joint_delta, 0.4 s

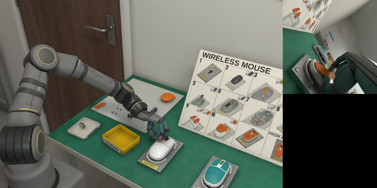R joints -36 55 -52 104 -35 55 108, 419 -226 44, -30 -49 -82, 1 -86 51, 8, tips 15 24 91, 15 53 92, 5 38 56. Torso joints 472. Base. Camera -257 -627 756, 68 48 -55, 56 -83 -2

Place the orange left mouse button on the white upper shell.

R500505502500501498505492t500503499i500496498m500500500 B500500500
